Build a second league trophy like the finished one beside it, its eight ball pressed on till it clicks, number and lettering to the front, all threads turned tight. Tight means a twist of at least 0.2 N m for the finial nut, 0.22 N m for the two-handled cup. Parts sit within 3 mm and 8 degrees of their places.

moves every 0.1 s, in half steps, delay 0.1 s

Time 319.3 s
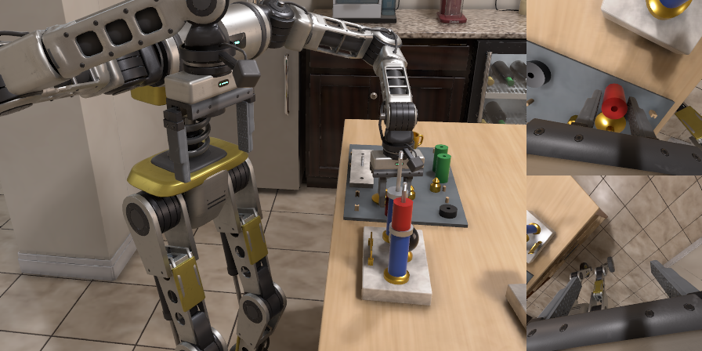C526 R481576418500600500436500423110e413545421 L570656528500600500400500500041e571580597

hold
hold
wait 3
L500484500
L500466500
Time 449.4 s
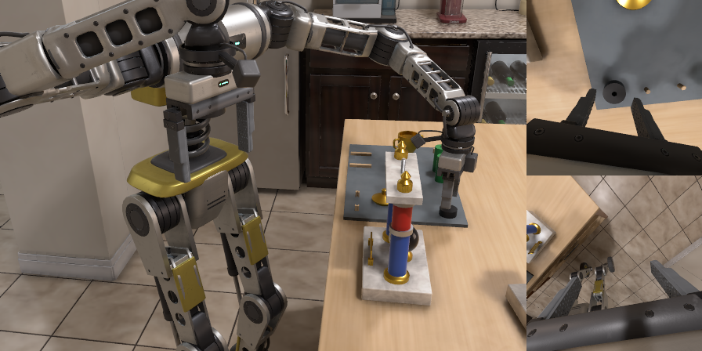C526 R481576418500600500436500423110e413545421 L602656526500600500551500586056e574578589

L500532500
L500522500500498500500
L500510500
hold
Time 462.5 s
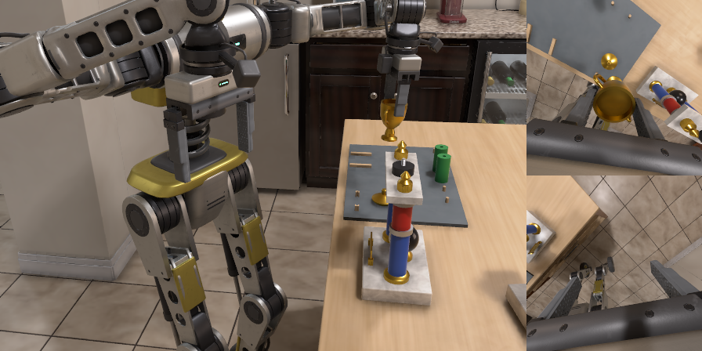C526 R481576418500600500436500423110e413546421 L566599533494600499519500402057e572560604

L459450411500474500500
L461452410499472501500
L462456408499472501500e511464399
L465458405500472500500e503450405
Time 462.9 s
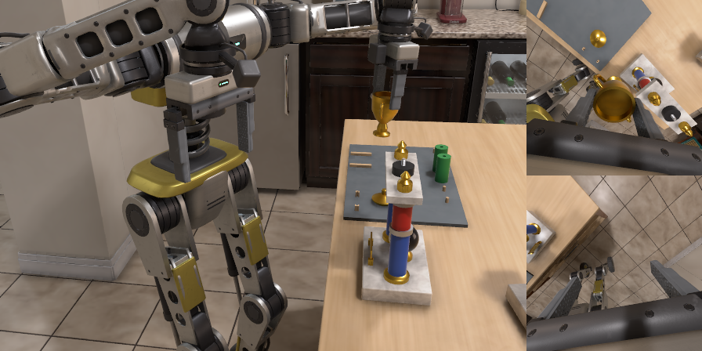C526 R481576418500600500436500423110e413546421 L557589514494600498538501408057e577554582

L470464402501472499500e494450403
L479472399500472497500
L491484394501472496500e477462400
L503494397503472494500e469460406
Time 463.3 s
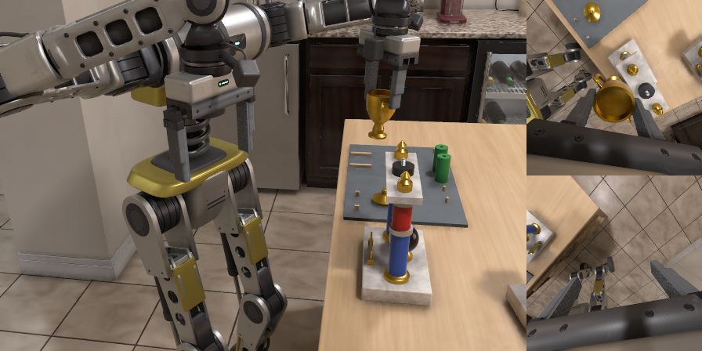C526 R481576418500600500436500423110e413546421 L552583492496600498557501418057e573545561

L509498408503476494500
L511500423503480494500
L508502456
L505502486
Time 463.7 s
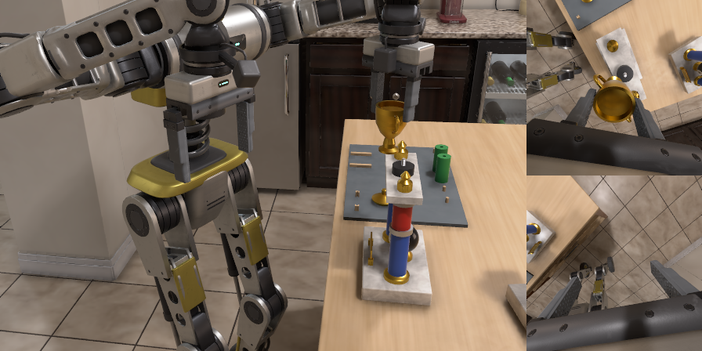C526 R481576418500600500436500423110e413546421 L554583476500600501568501427057e567541545

hold
hold
hold
hold
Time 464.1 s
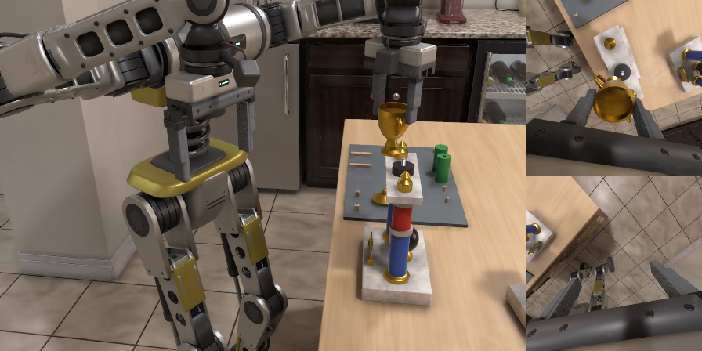C526 R481576418500600500436500423110e413546421 L554583476500600500568500426057e567541546

L513500504500498500500
L524502506
L527504506
L521506503499500499500
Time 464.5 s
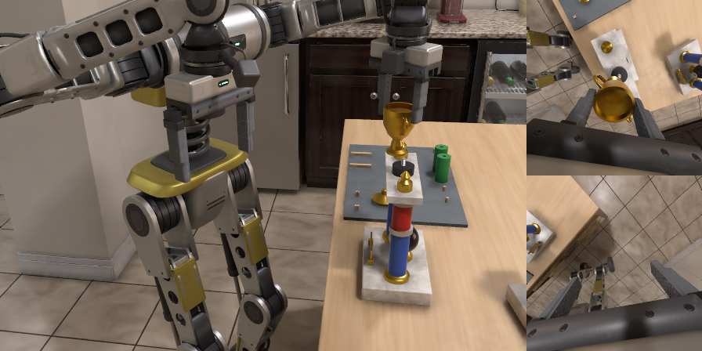C526 R481576418500600500436500423110e413546421 L558583477500600500568500427057e568541547

L514508502
L509510502
L504512501
L503512500
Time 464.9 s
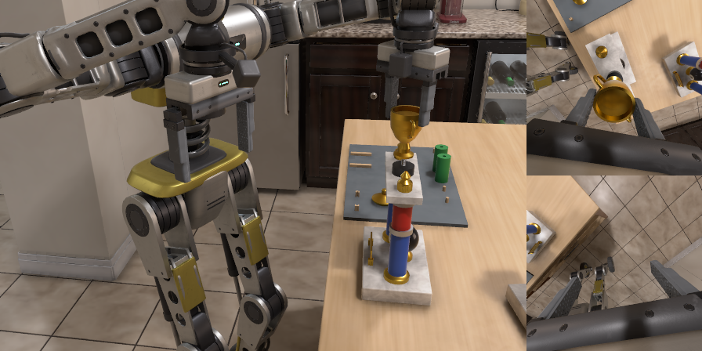C526 R481576418500600500436500423110e413546421 L560585477500600499569500427057e569543548

L501512501
L500510500
L500506500
hold
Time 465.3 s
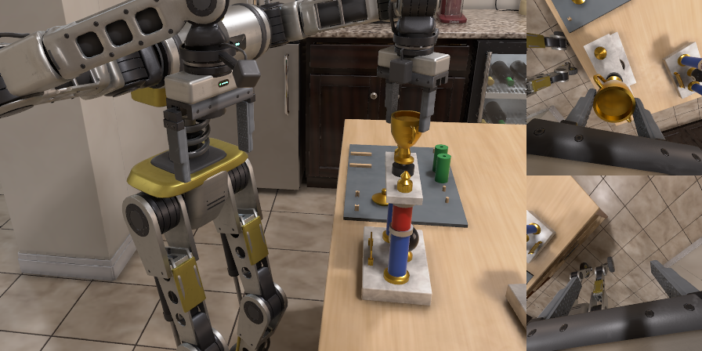C526 R481576418500600500436500423110e413546421 L560588477500600499569499427057e569544548

hold
L500504500
L500508500500508500500
L500506500500546500500
L500502500501586499500
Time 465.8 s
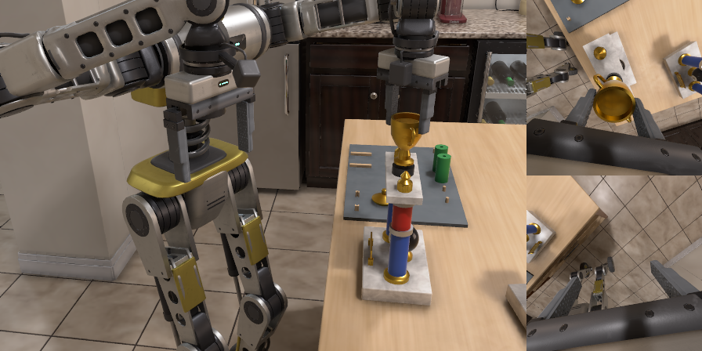C526 R481576418500600500436500423110e413546421 L560588477500600500564500423057e569544548

L500502500501606499500
L500502500501610499500
L500502500501610499500
L500502500501610499500
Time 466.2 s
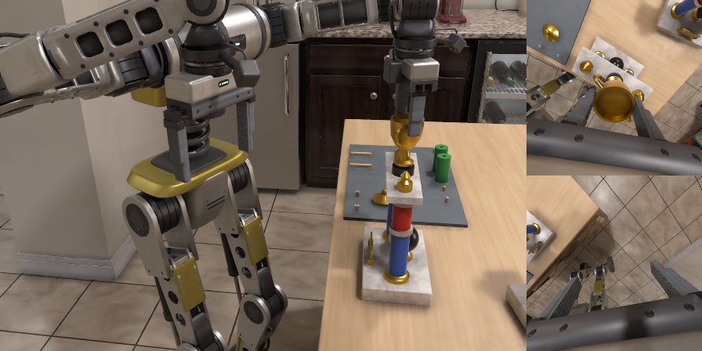C526 R481576418500600500436500423110e413546421 L560589477500600500492500400057e570546548

L500502500501612499500
L500502500500612497500
L500502500500612497500
L500502500500612497500
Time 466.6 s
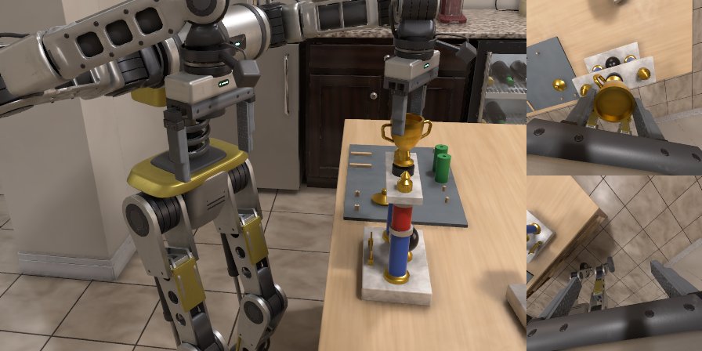C526 R481576418500600500436500423110e413546421 L560589477500600500422500438057e570548547

L500502500500610497500
L500502500500610497500
L500502500500612497500
L500502500500612497500
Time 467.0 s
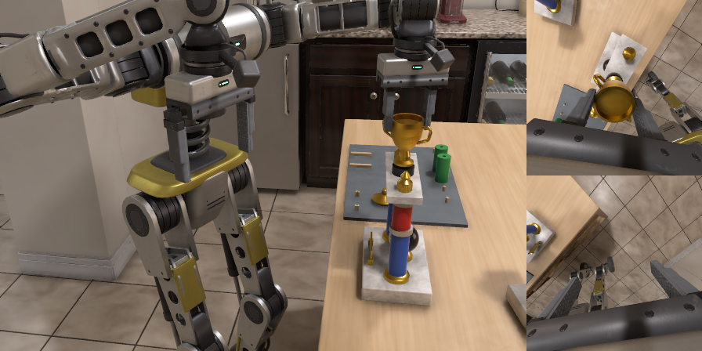C526 R481576418500600500436500423110e413546421 L560589477500600500401500514057e570549547

L500502500500612497500
L500502500500610497500
L500502500500610497500
L500502500498612496500
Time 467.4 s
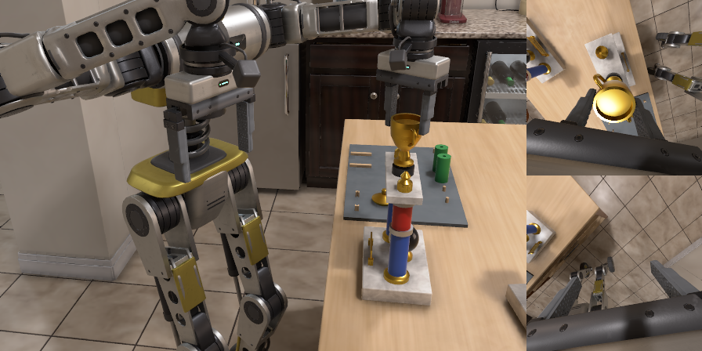C526 R481576418500600500436500423110e413546421 L560589477500600500443500582057e570550547

L500502500497612497500
L500502500499612499500
L500502500499610499500
L500502500499610499500
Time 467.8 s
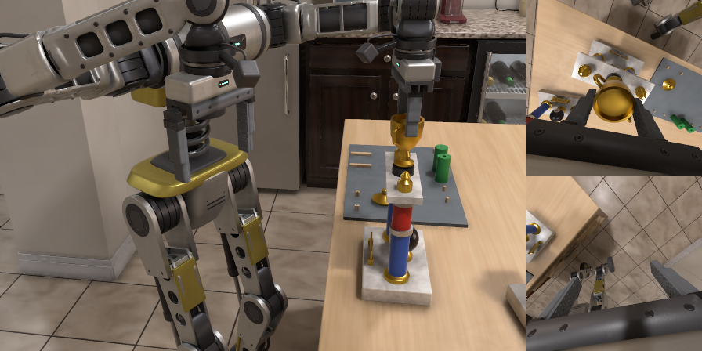C526 R481576418500600500436500423110e413546421 L560589477500600500522500598057e570551546

L500502500499612499500e502490507
L500502500499612499500e500478508
L500502500499612499500
L500502500500604500500
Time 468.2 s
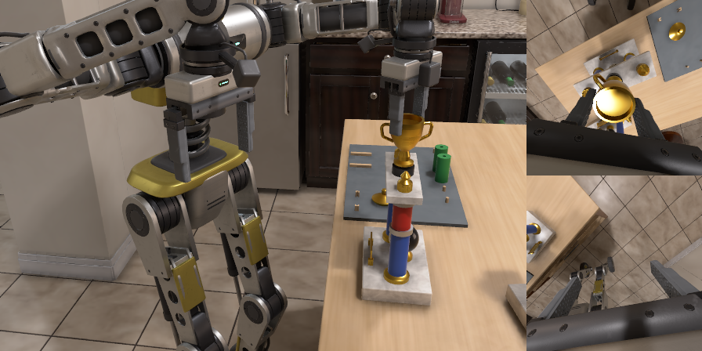C526 R481576418500600500436500423110e413546421 L560589477501600500586499551057e570548547

L500502500500566500500
hold
hold
hold
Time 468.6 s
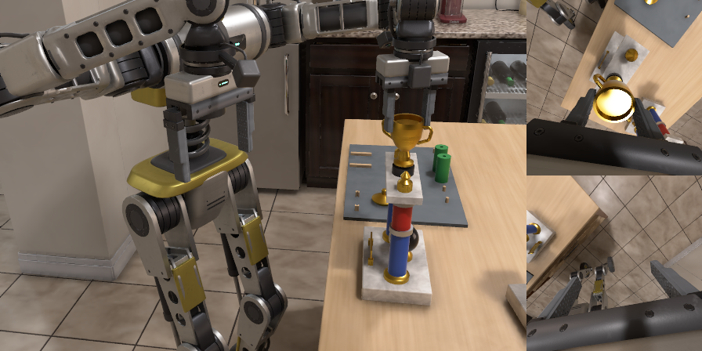C526 R481576418500600500436500423110e413546421 L560589477501600500599499514057e570549547

L501502501500500500540
L500502500500500500540
L500500500500498500538
hold
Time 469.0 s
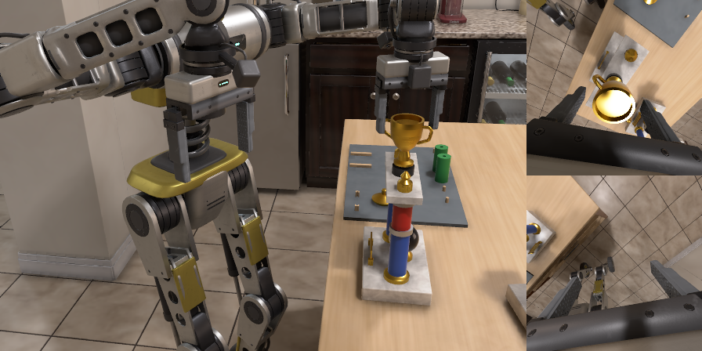C526 R481576418500600500436500423110e413546421 L560589477501600500599499513097e570549547

hold
hold
L500500500499476501500
L500500500499434501500
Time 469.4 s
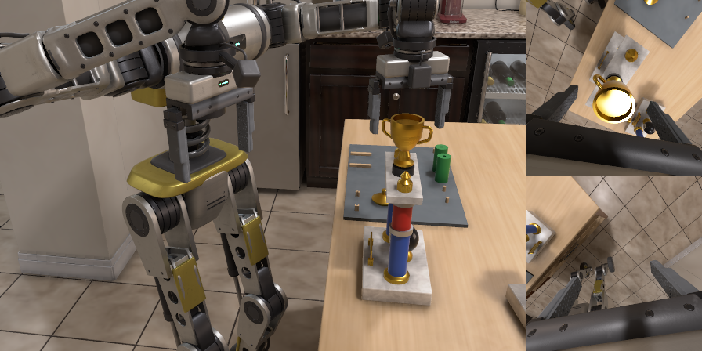C526 R481576418500600500436500423110e413546421 L560589477500600500598500520110e570549547

L500500500500402500500
L501500499500392500500
L501500499499392499500
L500500500500392500500
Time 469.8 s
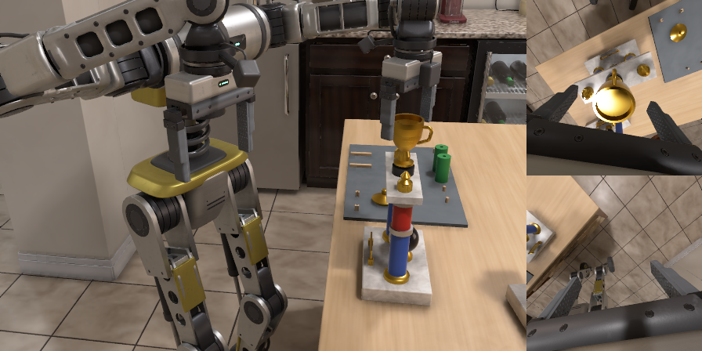C526 R481576418500600500436500423110e413546421 L560589477501600499557500582110e570548548

L499500501500390500500
L500500500499390501500
L500500500499392501500e500490506
L501500501500392500500
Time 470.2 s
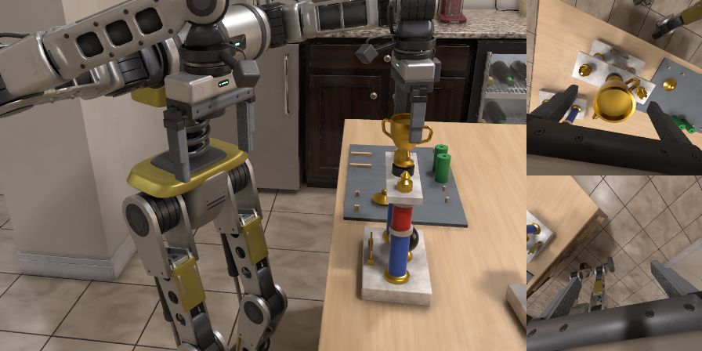C526 R481576418500600500436500423110e413546421 L560589477501600500481501598110e570547548

L500500500500390500500
L500500500500390500500
L500500500500392500500
L500500500499392499500
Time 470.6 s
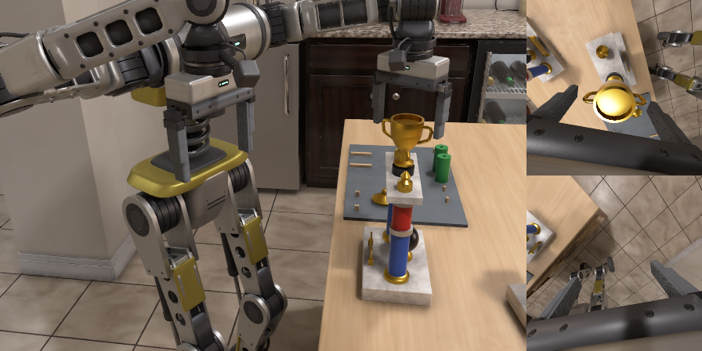C526 R481576418500600500436500423110e413546421 L560589477501600500416501554110e569545548

L500500500497390500500
L500498500499390501500
L500500500500392500500
L500500500500392500500e497486500
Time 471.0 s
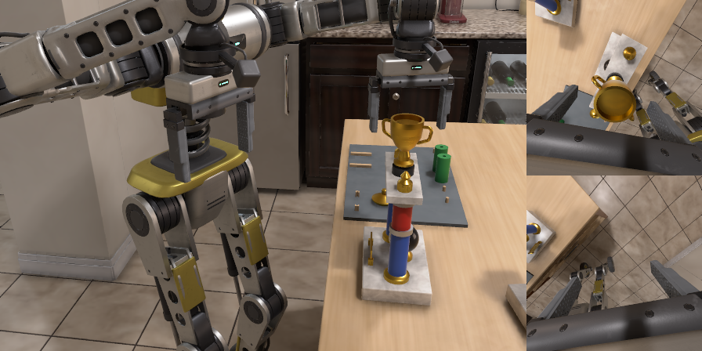C526 R481576418500600500436500423110e413546421 L561589477501600500403501476110e569544548

L500500500500392500500
L500498500499390501500
L499500499497390500500
L500500500500392500500
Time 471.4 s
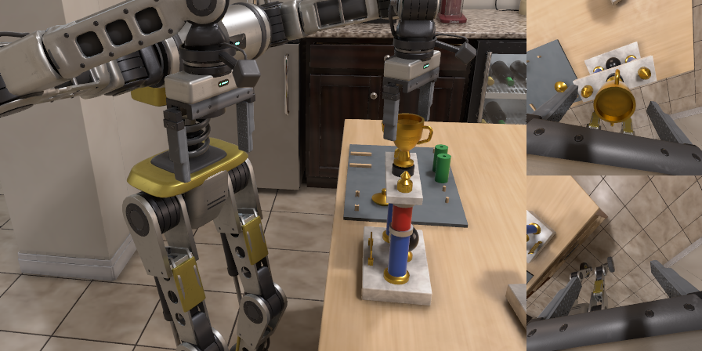C526 R481576418500600500436500423110e413545421 L560589477501600500450500413110e569542549

L500500500500392500500
L500500500500390500500
L500500500500414500500
L500500500500458500500
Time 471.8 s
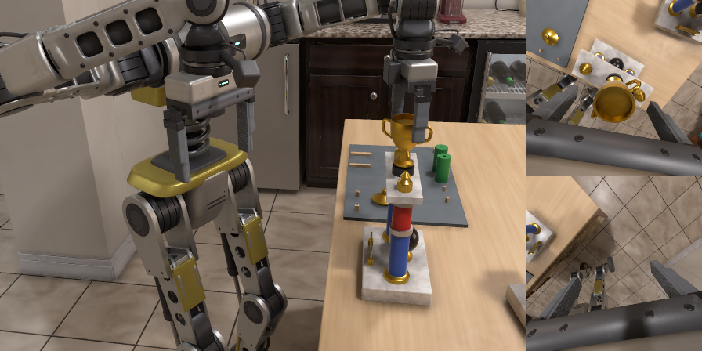C526 R481576418500600500436500423110e413545421 L560589477501600500522500402110e568540549

hold
hold
hold
L500500500500500500460
L500500500500500500460
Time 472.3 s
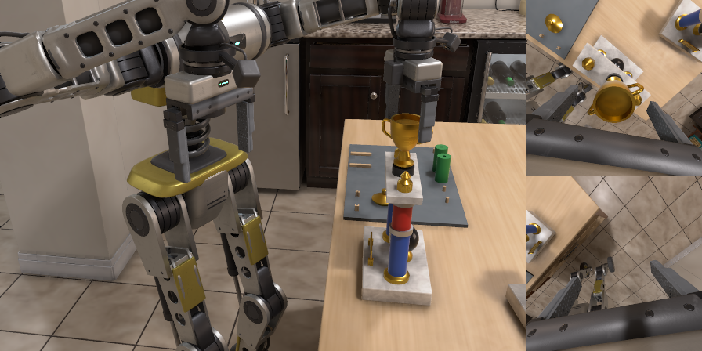C526 R481576418500600500436500423110e413545421 L560589477501600500526500403104e568540549

L500500500500500500465
hold
hold
hold
L500500500500524500496
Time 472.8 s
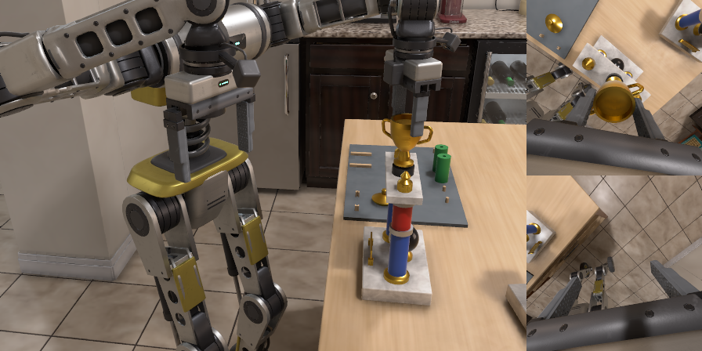C526 R481576418500600500436500423110e413545421 L560589477501600500526500403057e568540549

L500500500500568500500
L500500500500598500500
L500500500500606500500
L500500500500608500500e500502497
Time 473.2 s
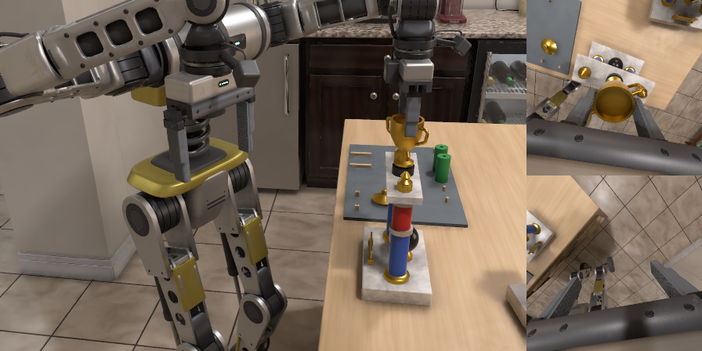C526 R481576418500600500436500423110e413545421 L560589477501600500475500403057e569542548

L500500500501610499500
L500500500501610499500
L501500501501608499500
L501500501501608499500
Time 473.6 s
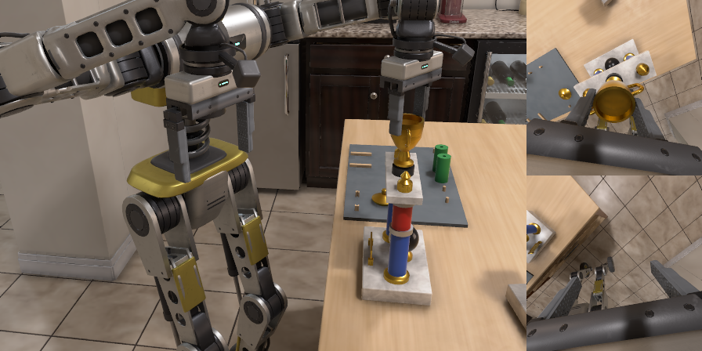C526 R481576418500600500436500423110e413546421 L560589477500600500413500451057e569543548

L501500501501610499500
L501500501501610499500
L501500501501608496500
L501500501500608497500
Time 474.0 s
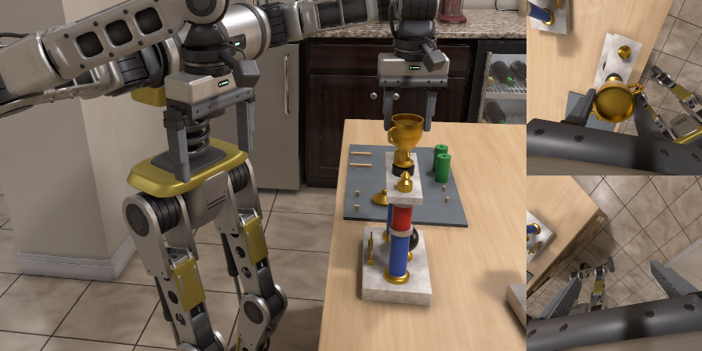C526 R481576418500600500436500423110e413546421 L560589477500600500404500529057e569545548

L503500500500608497500
L503500500500610497500
L503500500500610497500
L503500500500608497500
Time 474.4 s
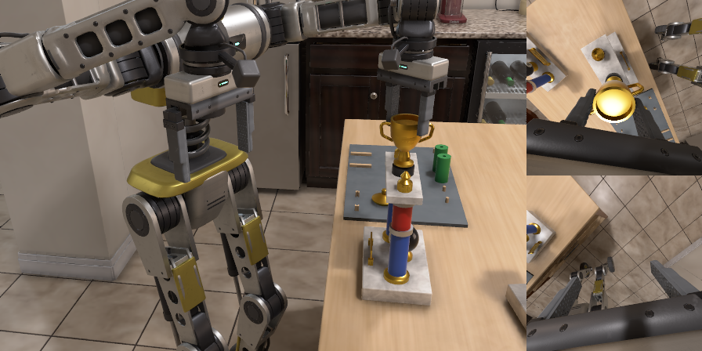C526 R481576418500600500436500423110e413546421 L560589477500600500455500589057e570547548

L503500500499608499500
L503500500499610499500
L503500500499610499500
L503500500500608500500
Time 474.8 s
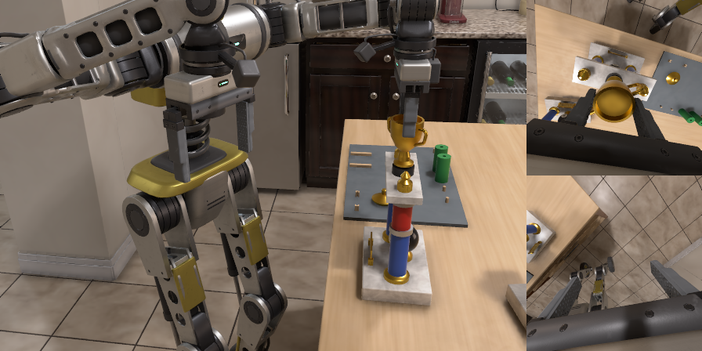C526 R481576418500600500436500423110e413546421 L560589477501600500533500594057e570549547

L501500499500608500500
L501500499500608500500e500498503
L501500499500610500500
L501500499500586500500
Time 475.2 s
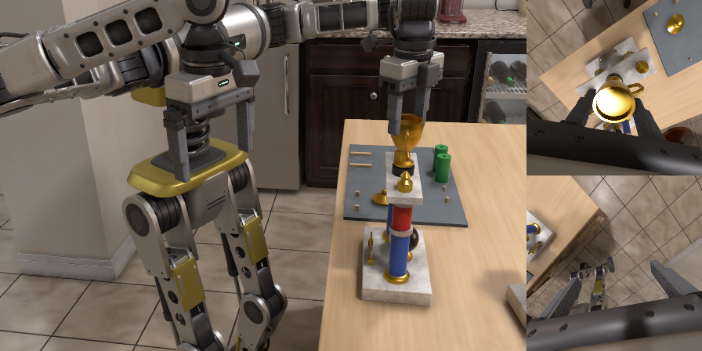C526 R481576418500600500436500423110e413546421 L560589477500600500591500542057e570549547

L501500499500542500500
hold
hold
L501500499499500499540
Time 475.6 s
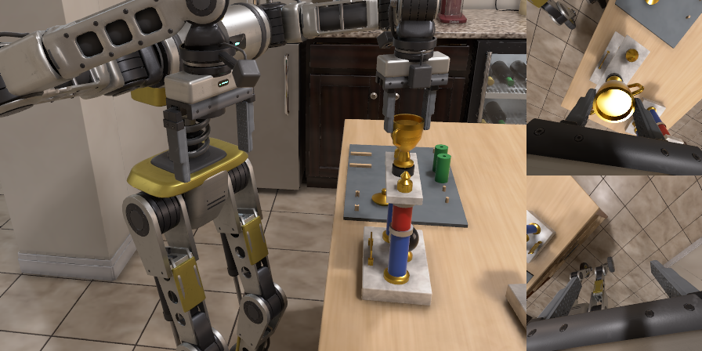C526 R481576418500600500436500423110e413546421 L560589477500600500599500514057e570549547

L501500499499500499540
L500500500500500500535
hold
L500500500500492500500
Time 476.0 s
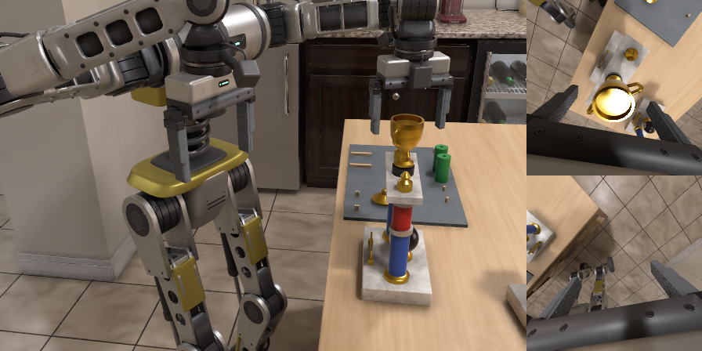C526 R481576418500600500436500423110e413546421 L561589477500600499599500514110e570549547

L500500500500456500500
L500500500500416500500
L499500499500396500500
L500500500499394501500
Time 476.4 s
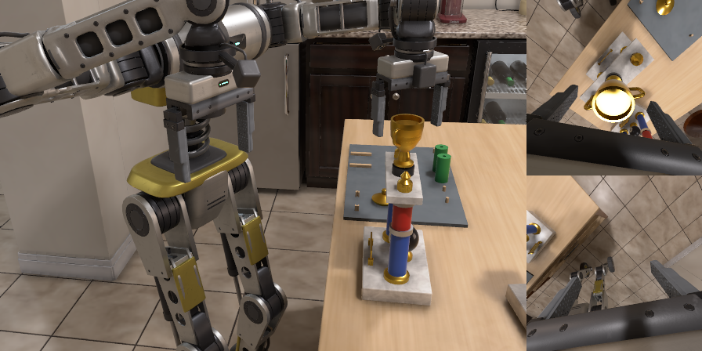C526 R481576418500600500436500423110e413546421 L561589477501600499585500553110e570549547

L500500500499394501500
L501500501500392500500
L500500500500392500500
L500500500500394500500
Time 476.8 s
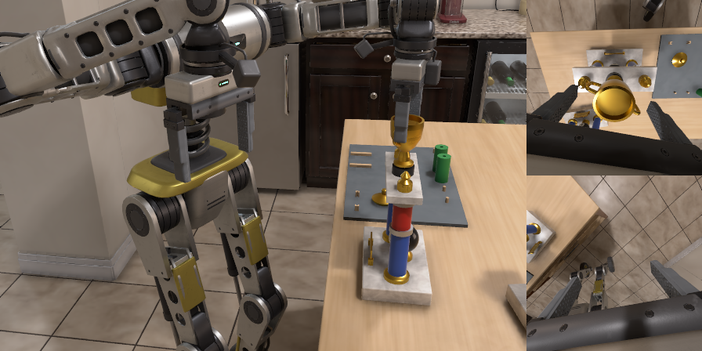C526 R481576418500600500436500423110e413546421 L561589477501600500522500598110e570548548

L500500500499394501500
L500500500499394501500e499488504
L500500500500392500500
L500500500500392500500
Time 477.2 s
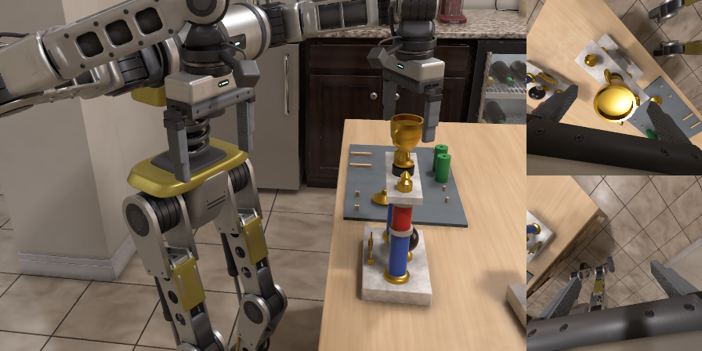C526 R481576418500600500436500423110e413546421 L561589477501600500447501585110e569546548

L499500501500394500500
L500500500499394499500
L500500500499394499500
L500500500499394501500
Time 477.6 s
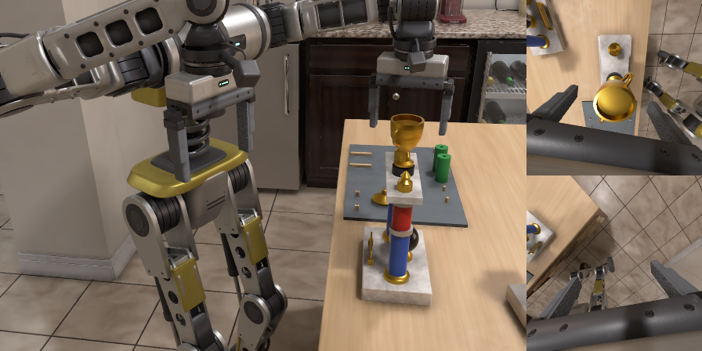C526 R481576418500600500436500423110e413546421 L561589477501600500402501521110e569544548

L500500500499392501500
L500500500500392500500
L500500500500394500500
L500500500500394500500
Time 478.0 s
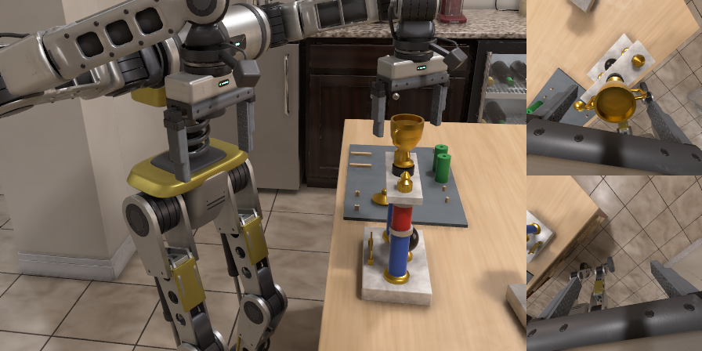C526 R481576418500600500436500423110e413546421 L560589477501600500416501446110e569543548

L500500500500394500500
L500500500499394501500e497484503
L499500499497392500500
L500500500500392500500
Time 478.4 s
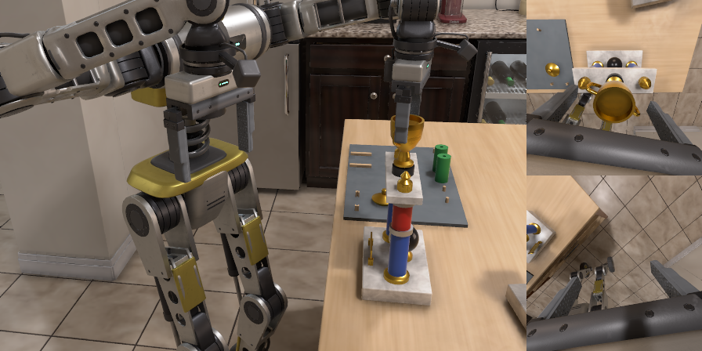C526 R481576418500600500436500423110e413546421 L561589477500600500479500402110e569540549

L500500500500394500500
L500500500500394500500
L500500500500394500500
L500500500499400501500
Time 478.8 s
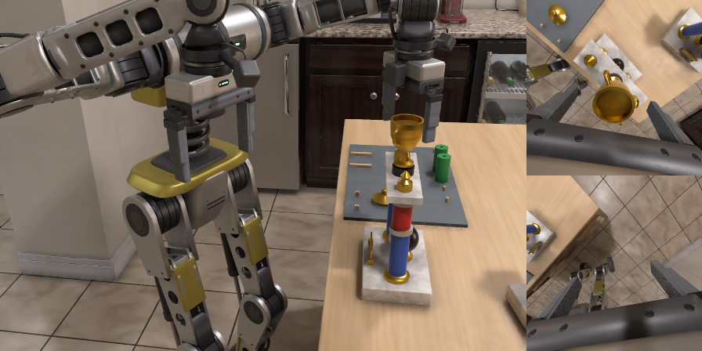C526 R481576418500600500436500423110e413546421 L560589477501600500555500416110e568538549

L500500500499436501500
L500500500500476500500
hold
hold
